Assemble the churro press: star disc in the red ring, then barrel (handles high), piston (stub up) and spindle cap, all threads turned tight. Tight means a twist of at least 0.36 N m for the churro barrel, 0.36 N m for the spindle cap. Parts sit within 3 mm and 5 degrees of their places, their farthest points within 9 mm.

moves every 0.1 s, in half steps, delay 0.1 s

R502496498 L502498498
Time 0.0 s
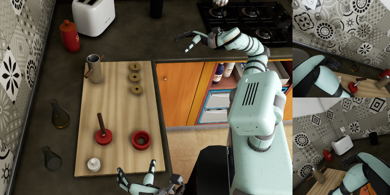C551 R543667456413539470473511595081t513490603i518589604m503590605e641692474 L500670324487533594596480520081t513510603i518411604m503411605e551677222

R504490498e508488498 L504490498e508484498
R506474498500500502500e520464493 L506472498500500502500e520456499
R508458498e524444493 L508456498e520444499
R508450498e518436496 L508448498e512448502
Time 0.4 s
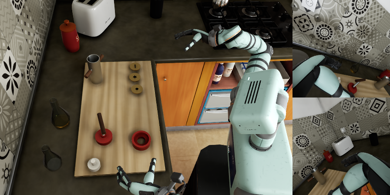C551 R543663456412538470472511596081t513490603i518589604m503590605e643688473 L500666324487533594596481520081t513510603i518411604m503411605e553672221

R504454500e510444500 L504454498e504460502
R500464500e506452502 L498464500e500468502
R496468500e506452502 L496470500e500466502
R496476500e508458502 L496478500e504468500
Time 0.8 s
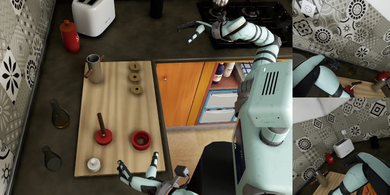C551 R544654456412538470472511595081t513490603i518589604m503590605e645676472 L501657324487533594596481520081t513510603i518411604m503411605e555662222

R500490500500500498500 L498492498500500498500e502484500
Le500498500
R500500498
L500494500
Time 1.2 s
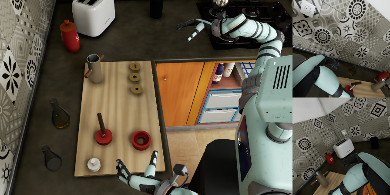C551 R543652456413539470472511595081t513490603i518589604m503590605e646670473 L500656323487533594596480520081t513510603i518411604m503411605e555658222

L502496500
B500498502
B498490511
R504496502 B496477525
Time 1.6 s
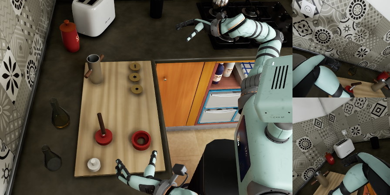C551 R542652456413539470472511595081t513490603i518589604m503590605e646670473 L500656323487533594596480521081t513510603i518411604m503411605e555658222

B494464539
B493453551
B492446559
B491443562
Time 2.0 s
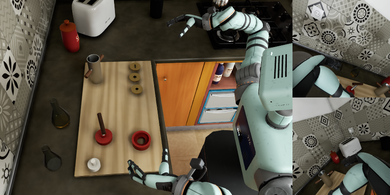C551 R533652463418539458460511591081t513490603i518589604m503590605e636671490 L509655325475533591592480533081t513510603i518411604m503411605e573658231

B492444561
B493450555
B494458546
B495470533
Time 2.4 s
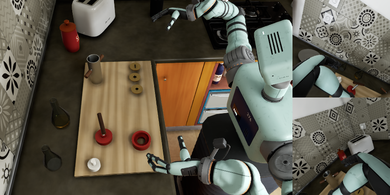C551 R520652471427539444444512582081t513490603i518589604m503590605e614670516 L520655332459533585585480549081t513510603i518411604m503411605e602658249

B497484518
hold
hold
hold
